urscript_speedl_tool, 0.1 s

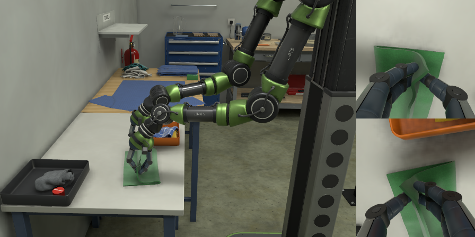R -164 630 1293, -10 100 -1, 99 10 -3, 0, tips 0 -7 145, 12 5 147, -12 5 148. L -139 631 1076, -10 100 -1, -98 -10 -16, 0, tips 0 9 146, 12 -4 147, -12 -4 148. Base. Camera 686, 0 37 93, 100 -1 0

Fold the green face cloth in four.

speedl(in_tool([-0.007, -0.031, 0.040, -0.23, 0.04, 0.03]), a=5) # right
rq_move(255) # right
set_thumb([0.000, 0.000, 0.000]) # right
set_index([0.000, 0.000, 0.000]) # right
set_middle([0.000, 0.000, 0.000]) # right
speedl(in_tool([-0.002, 0.032, 0.042, 0.23, 0.00, -0.04]), a=5) # left
rq_move(255) # left
set_thumb([0.000, 0.000, 0.000]) # left
set_index([0.000, 0.000, 0.000]) # left
set_middle([0.000, 0.000, 0.000]) # left
set_base([0.000, 0.000, 0.00])
